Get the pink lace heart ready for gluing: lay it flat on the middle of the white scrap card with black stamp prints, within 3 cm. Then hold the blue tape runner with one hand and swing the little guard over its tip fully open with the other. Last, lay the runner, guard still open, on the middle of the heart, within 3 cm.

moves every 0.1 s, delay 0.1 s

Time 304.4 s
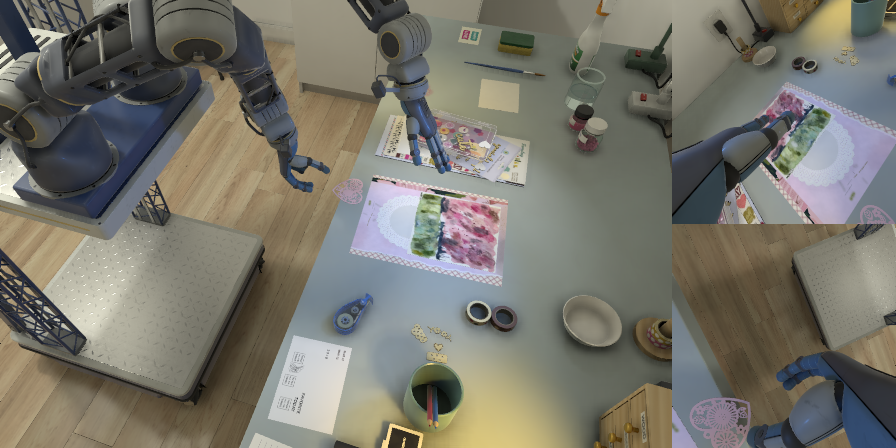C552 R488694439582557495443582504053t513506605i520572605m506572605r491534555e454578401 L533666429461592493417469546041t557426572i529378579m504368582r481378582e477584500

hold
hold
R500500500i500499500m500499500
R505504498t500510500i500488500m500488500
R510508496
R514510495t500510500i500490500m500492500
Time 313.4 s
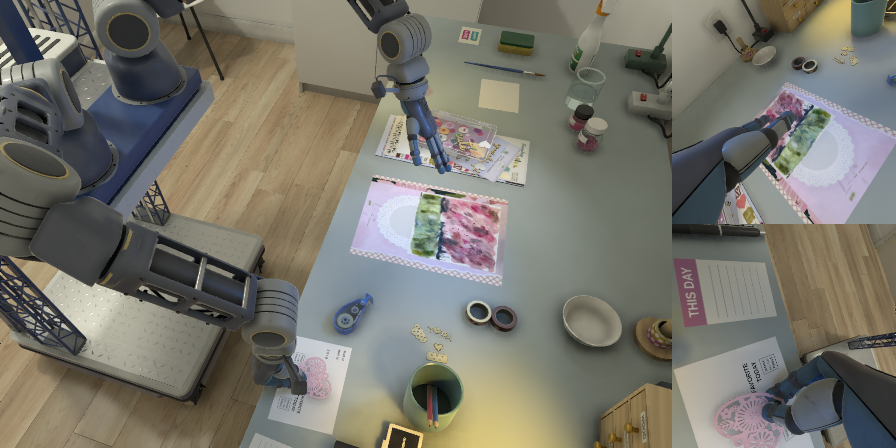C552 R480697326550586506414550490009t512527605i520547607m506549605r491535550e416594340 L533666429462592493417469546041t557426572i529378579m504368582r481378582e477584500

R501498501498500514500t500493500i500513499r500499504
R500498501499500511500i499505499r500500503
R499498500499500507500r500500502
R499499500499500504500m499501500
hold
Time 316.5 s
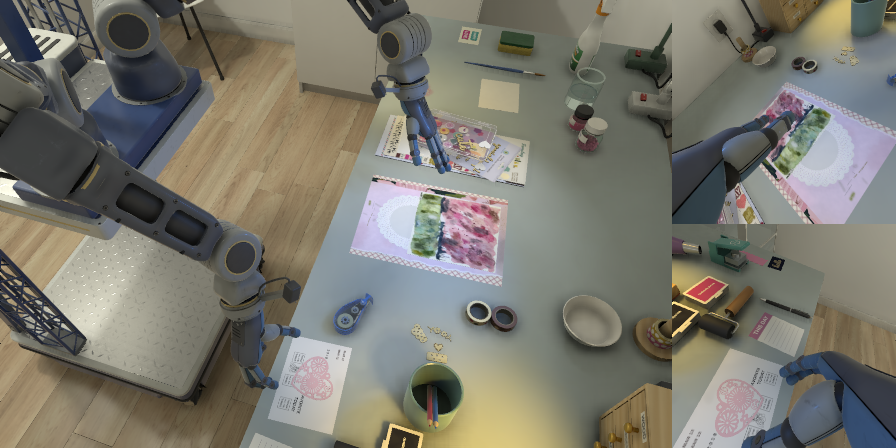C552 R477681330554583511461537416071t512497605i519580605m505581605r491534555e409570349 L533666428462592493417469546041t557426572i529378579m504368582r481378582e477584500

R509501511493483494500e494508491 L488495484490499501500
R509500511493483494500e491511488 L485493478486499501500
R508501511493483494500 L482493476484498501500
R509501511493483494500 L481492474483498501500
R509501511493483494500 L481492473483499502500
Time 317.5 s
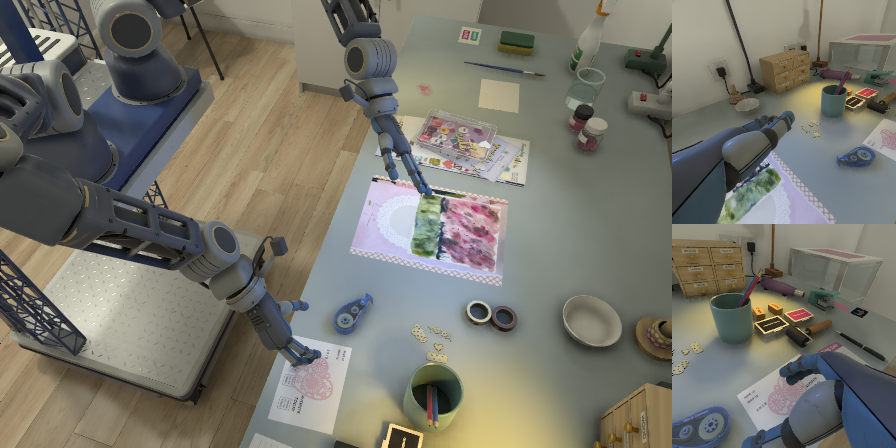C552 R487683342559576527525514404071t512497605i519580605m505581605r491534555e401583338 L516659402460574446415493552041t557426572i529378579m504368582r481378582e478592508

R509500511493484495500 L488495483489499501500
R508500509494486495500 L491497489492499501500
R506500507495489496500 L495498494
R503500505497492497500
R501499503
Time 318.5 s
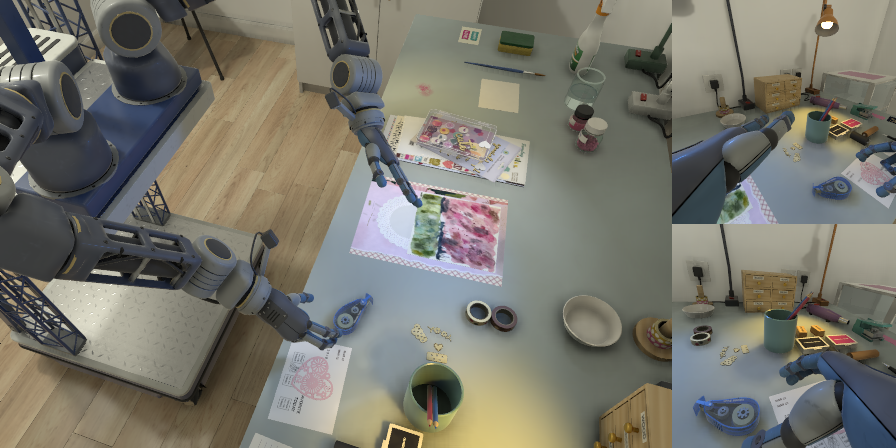C552 R491683348557574535551500414071t512497605i519580605m505581605r491534555e398590334 L512657394460564435414500552041t557426572i529378579m504368582r481378582e480596508

R504505502e504509498
R509511505500499500500
R513515508
R515517509500499500500
R513516508500499500500
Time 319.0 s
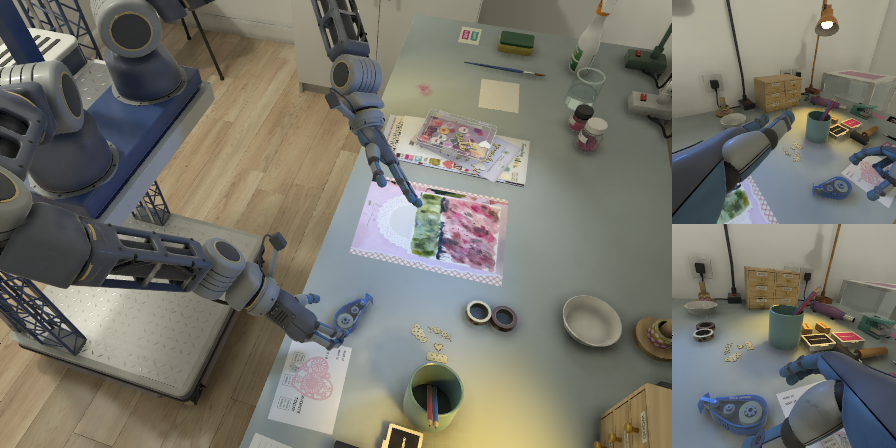C552 R496689350557574535552500415071t512497605i519580605m505581605r491534555e404597334 L512657394460564435414500552041t557426572i529378579m504368582r481378582e480596508

R510513507
R508510506
R507509505
R507509504
R506507504
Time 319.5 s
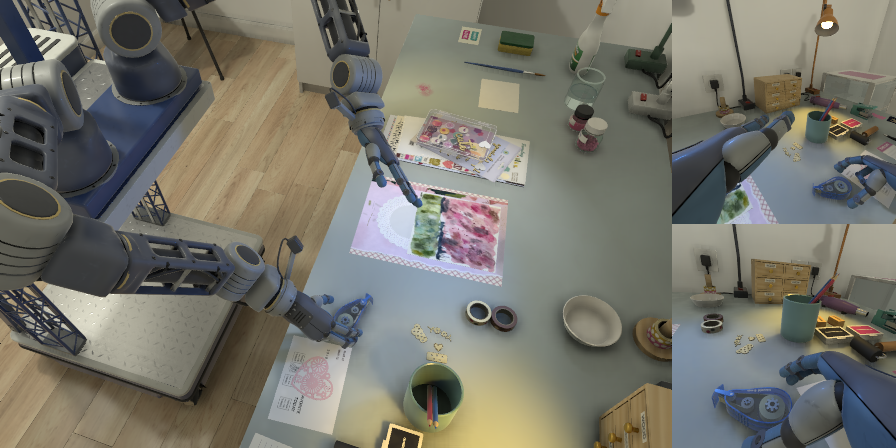C552 R501696353557574536553500415071t512497605i519580605m505581605r491534555e410604334 L512657394460564435414500552041t557426572i529378579m504368582r481378582e479596508

R503504503
hold
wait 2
Rt500504500i500495500m500495500
hold
Ri500495500m500495500
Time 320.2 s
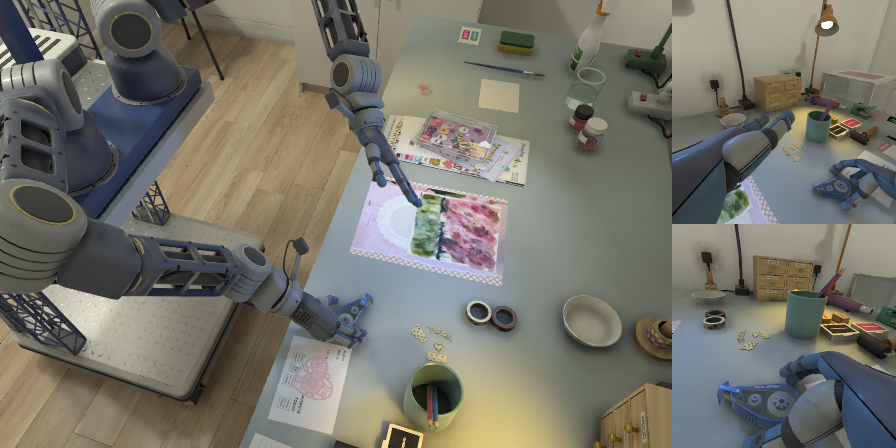C552 R503697354557574536553500415066t513499605i519578605m505579605r491534555e411605335 L512657394460564435414500552041t557426572i529378579m504368582r481378582e479596508

Rt500503500i500495500m500495500
Rt500503500i500495500m500495500
Rt500503500i500495500m500495500
Rt500503500i500495500m500495500
Rt500503500i501495500m500495500
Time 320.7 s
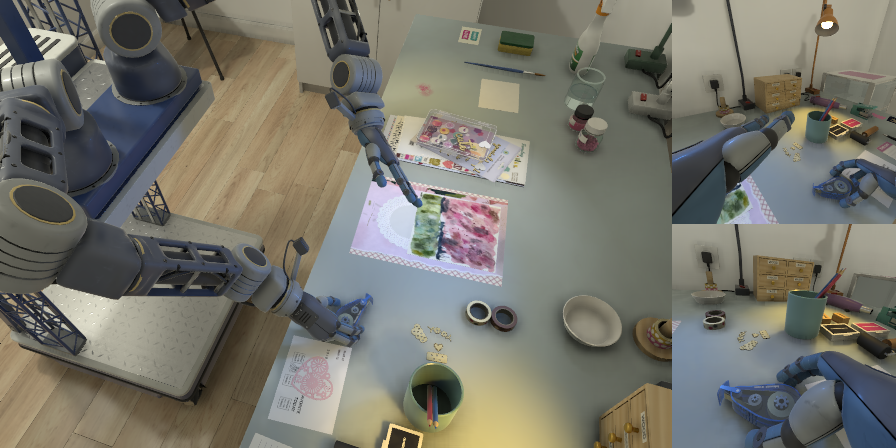C552 R503697354557574536553500415054t513504605i519570605m505571605r491534555e411605334 L512657394460564435414500552041t557426572i529378579m504368582r481378582e479596508

Rt500503500i501495500m500495500
Rt500503500i500495500m500495500
Rt500503500i500495500m500495500
Rt500504500i500495500m500495500
Rt500504500i500495500m500495500
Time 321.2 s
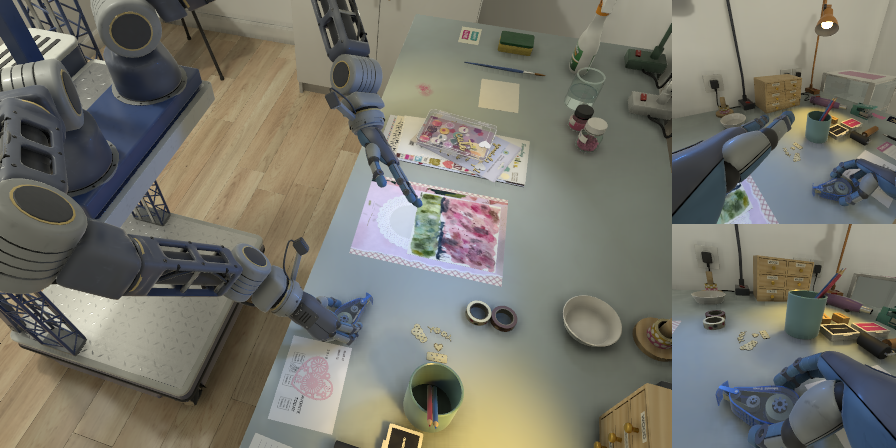C552 R503697354557574536553500415043t513508605i520563605m505564605r491534555e411605335 L512657394460564435414500552041t557426572i529378579m504368582r481378582e479596508

Rt500499500i500495500m501500500
Ri500495500m500501500
Rt500507499i500498499m500497499
Rt501521497i499493498m499491497r500500498
Rt502532493i498488496m499486495
Rt503532492i498485496m500485495r500500497
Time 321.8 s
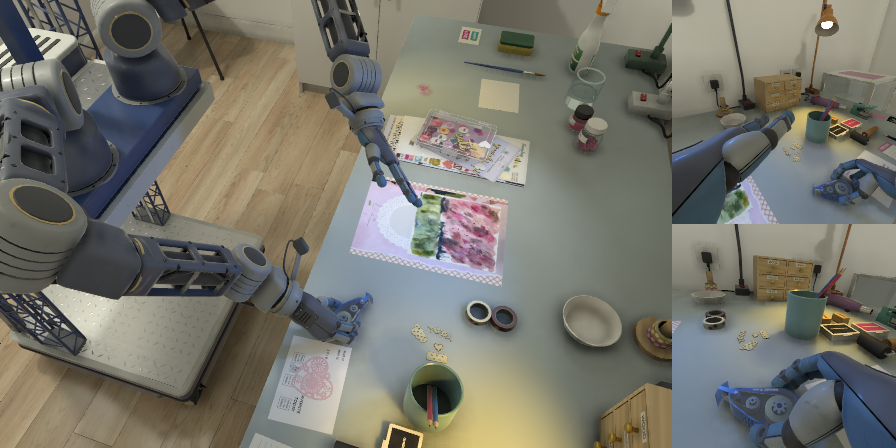C552 R503697354557574536553500415038t513510604i520559605m505562605r491534554e411605334 L512657394460564435414500552041t557426572i529378579m504368582r481378582e479596508

Rt503532491i498483495m500483495
Rr500500498
Rr500500498
Rr500500498
Li500499499r500498498
Rt502532491r500501498 Lt499496497i498500500
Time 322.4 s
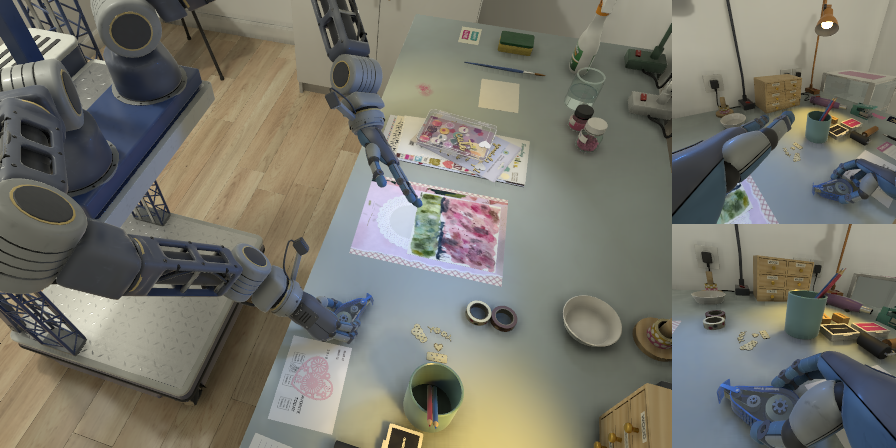C552 R503697354557574536553500415036t513511604i520558605m505561605r491534550e411605335 L512657394460564435414500552041t557426572i529378579m504368582r481378582e479596508

Lt498494494i496501501m500501501r501499498
Lt492489491i494502502m499502502r503500500
Rr500501498 Lt491490493m499503503r504501501
Lt493494496r503501502
Lt495497499
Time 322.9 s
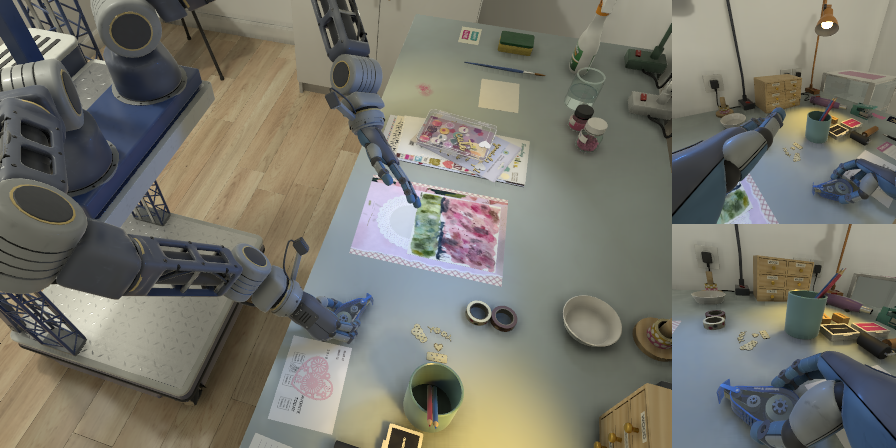C552 R503697354557574536553500415036t513511604i520558605m505561605r491535548e411605335 L512657394460564435414500552028t551415564i523380581m504371585r484377581e479596508

Lt498499501i500501502m500501501
Lt499504506i501506507m500516513r501509508
Lt495510511i501517515m500564518r503547520
Lt487515513i502520516m501590488r505582500
Lt479515511i501521514m501575457r505577464
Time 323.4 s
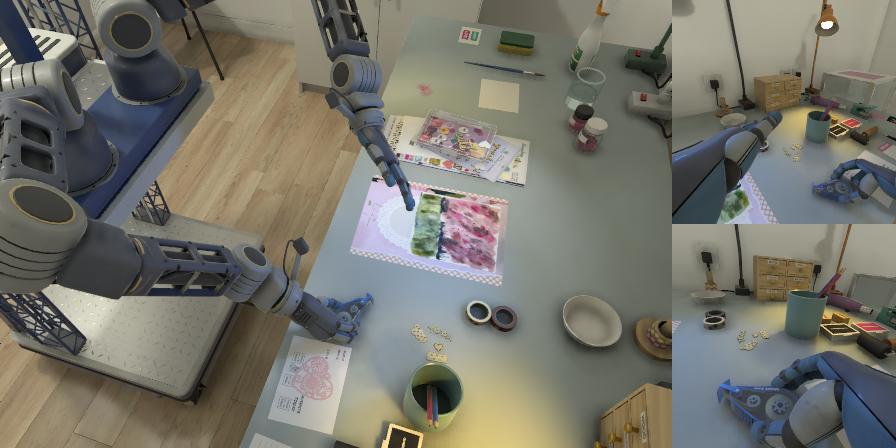C552 R503697354557574536553500415036t513511604i520558605m505561605r491536547e411605335 L512657394460564435414500552016t547418569i523386588m504393601r486392593e479596508

Lt482508505m501535454r507545451
Lt489505501i500506503
Lt494505498i500503501
Lt501508498m500500495r500500495
R500495501 Lm500499496r500499496
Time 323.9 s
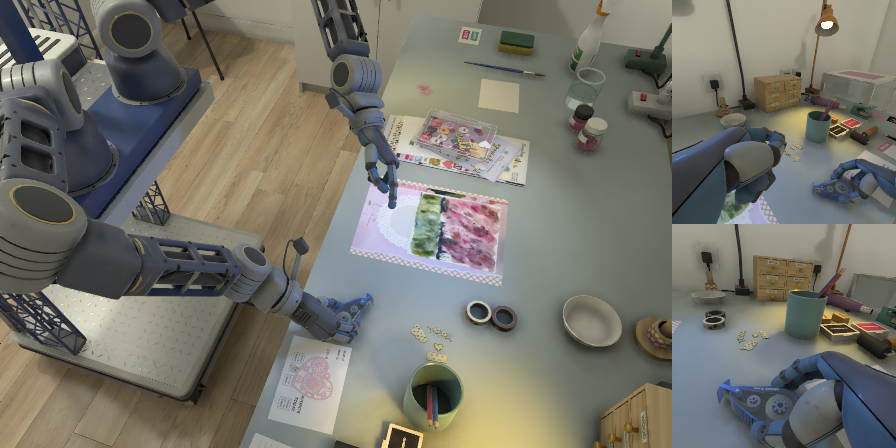C552 R503697354557574536553500415036t513511604i520558605m505561605r491536547e411605335 L512657394460564435414500552000t528430579i524407602m505467558r492469553e479596508

R499488501 Lt500503500
R498482501500498500500 L497501498
R497479502500497500500 L492506494m500500499
R494476505500493500500 L487512490
R489472508500489500500 L484516487
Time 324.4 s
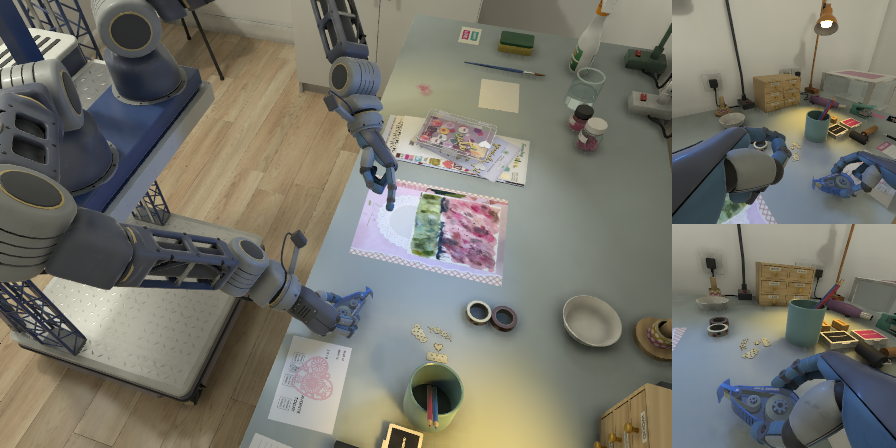C552 R502690355555574538556500417036t513511604i520558605m505561605r491536547e409596336 L510659392460564435415500552000t528434579i524407602m505466554r492468549e480594504

R486469509500486500500 L482518485
R486469510500485500500 L481519484
R488473510500486499500 L484518484
R491480508500490499500 L487516485e503497472
R495488504500494500500 L489514486
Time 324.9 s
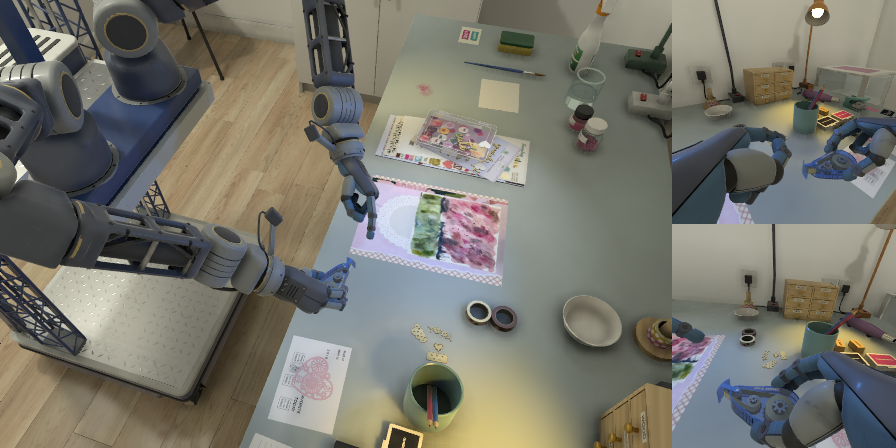C552 R495676360545574550574500433036t513511604i520558605m505561605r491536547e397586336 L502669384460564435415500552000t528434579i524407602m505466554r492468549e482592490

R498494502 L490511488
L492510490
L493508492
L495505494
hold
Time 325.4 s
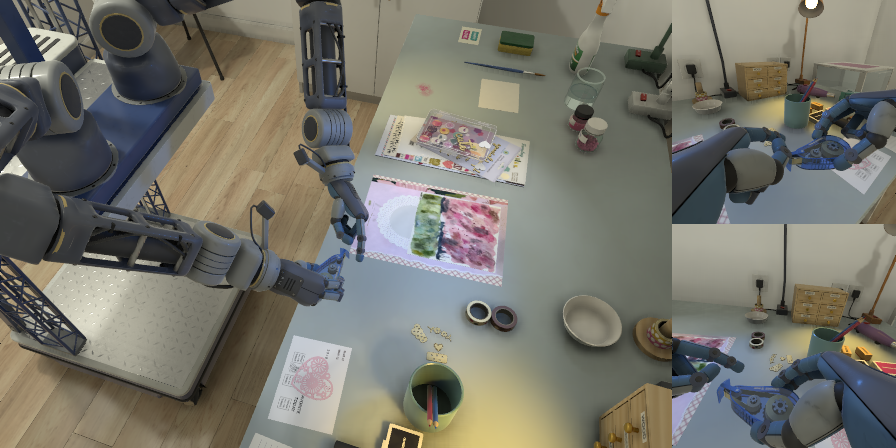C552 R495674361543574551577500436036t513511604i520558605m505561605r491536547e396585336 L498675378460564435415500552000t528434579i524407602m505466554r492468549e483592483

hold
hold
L496499503500501500500
L492499507500502500500
L490499508500502500500
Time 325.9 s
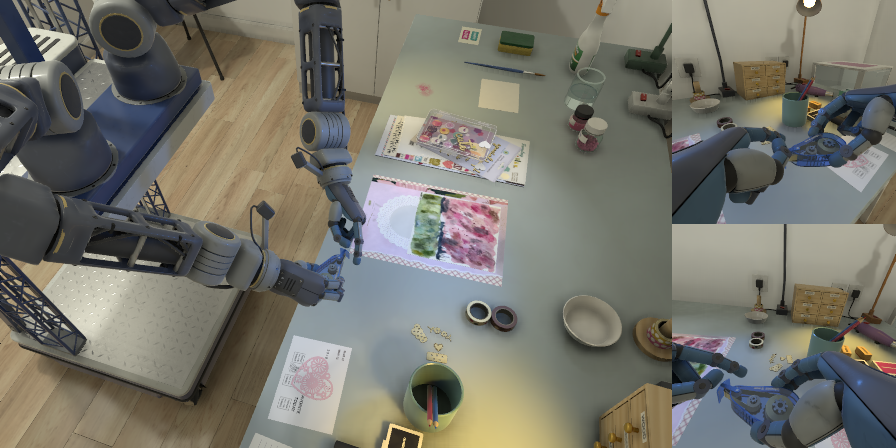C552 R495674361543574551576500436036t513511604i520558605m505561605r491536547e396585336 L496676379459564435415500553000t528434579i524407602m505466554r492468549e483592483

R499499500 L491499507
L492499507
L491498507
L491498506i499502501
L491498506
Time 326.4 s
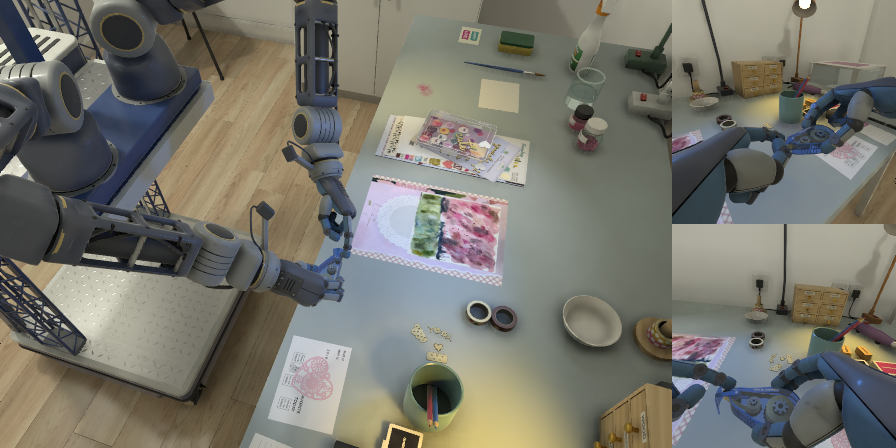C552 R494674361543574551577500436036t510510604i520557605m506561605r491536547e396585336 L492675382459564435416500554000t528434579i524405601m505466554r492468549e482590484

Rt506533492i498486496m499483494r500501500 L490499505
L490499503
L491500500i500501500
L492500498
L495499498
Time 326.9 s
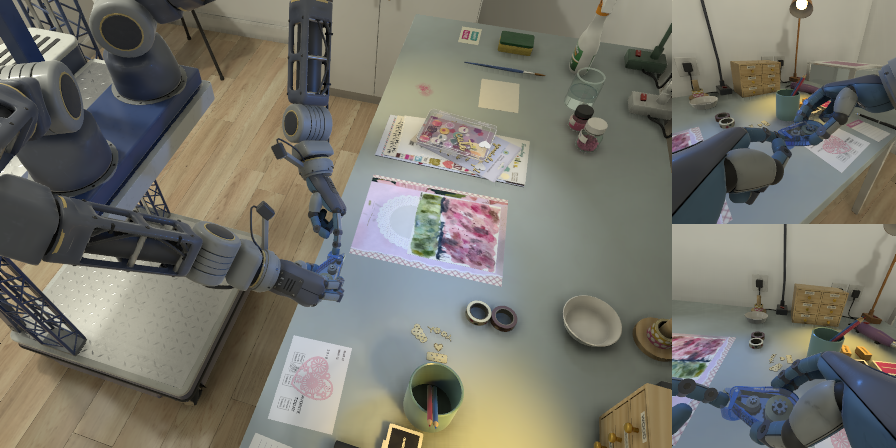C552 R495674361543574551576500436036t513510605i520558605m505560605r491537547e396585336 L487676383459564436416500554000t528434579i524407602m505466554r492468549e481588483

L497499499
hold
hold
L504495507i501502501
R499499500 L510490515
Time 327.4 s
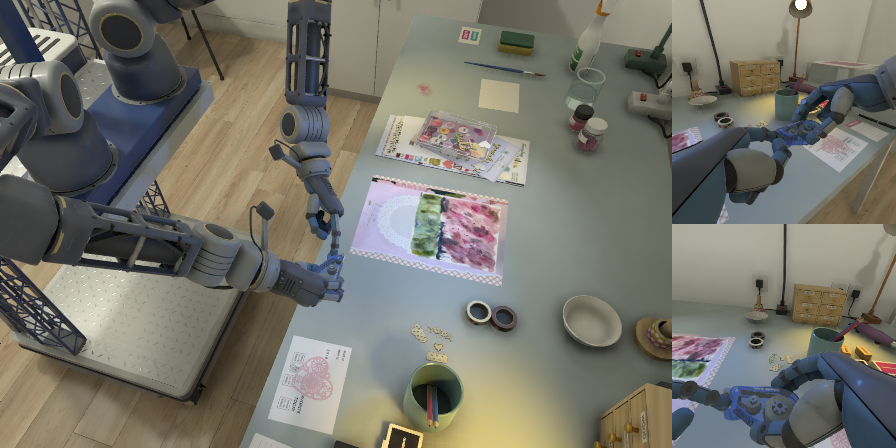C552 R494674361543574551577500436036t513510605i520558605m505560605r491537547e396585336 L487675383459564435416500554000t528434579i524407602m505466554r492468549e481587482

R497500492500503500500 L515481522
R494501481500506500500 L516475525i500500499
R491502467500509500500 L516470527i500499500
R489503457500511500500 L515470526
R488504452500512500500t501533491i498485495 L512475521
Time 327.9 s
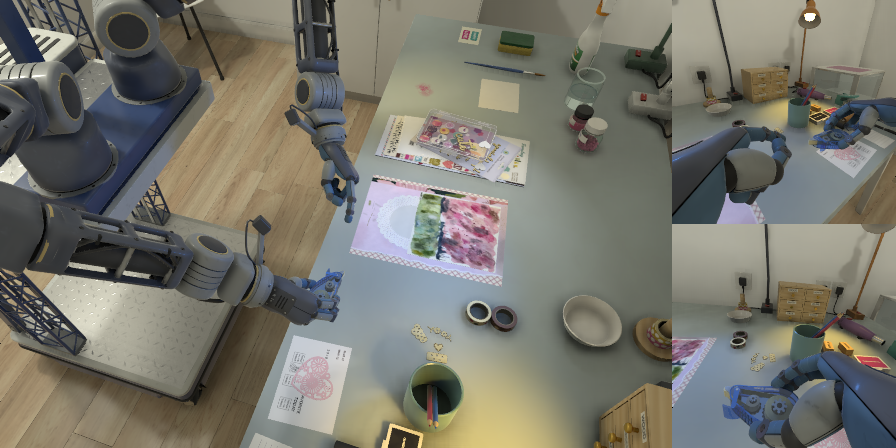C552 R492675348549574546568500427036t514510605i520558605m505560605r491537547e391586334 L496662396459565436416500554000t528434579i525407602m505466554r492468549e477585504

R487508452500513500500 L509482515
R488515457500513500500e489517492 L504490508
R489521466500512500500e492522491
R492521477500509500500e497520493
R495517487500506500500e502514496
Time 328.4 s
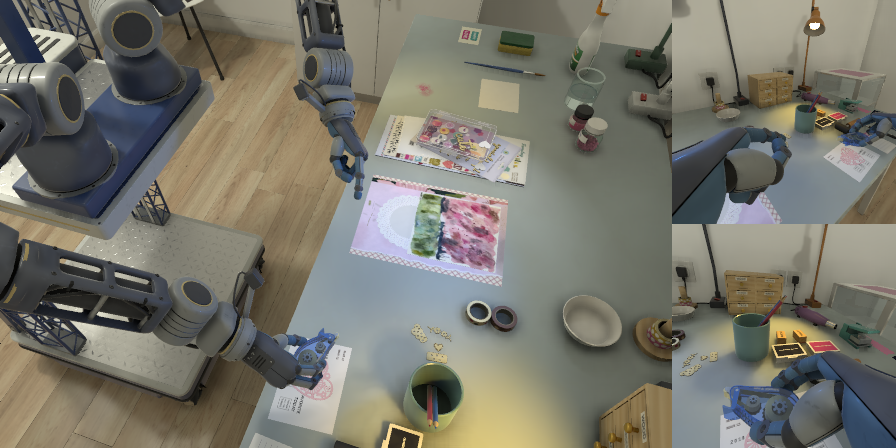C552 R487683327557574535551501414036t513510605i520558605m505560605r491537547e386594330 L498658400459564436416500554000t528434579i525408602m505466554r492468549e475587511

R497509494499504500500e503508498
Re501504499 L499499501
R499499501e501500500
Re503499501
hold
